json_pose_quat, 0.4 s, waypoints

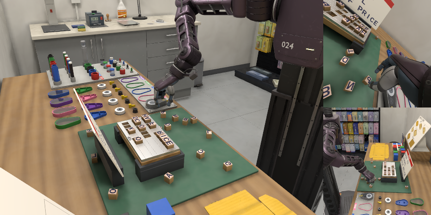R 319 -351 65, -1 -1 -100, 88 -48 0, 16, tips 13 20 105, 13 59 106, 5 37 62, -9 33 55, -18 33 50. Base. Camera 867 297 491, -57 -68 -46, -77 64 0
{"arm": {"position": [0.319, -0.351, 0.065], "rotation": [0.002, 0.861, 0.509, -0.004], "gripper": 0.016, "thumb": [0.013, 0.020, 0.105], "index": [0.013, 0.059, 0.106], "middle": [0.005, 0.037, 0.062], "ring": [-0.009, 0.033, 0.055], "little": [-0.018, 0.033, 0.050]}, "base": [0.000, 0.000, 0.000]}

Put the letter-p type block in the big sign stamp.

{"arm": {"position": [0.317, -0.351, 0.057], "rotation": [0.000, 0.887, 0.462, -0.001], "middle": [0.006, 0.037, 0.061]}}
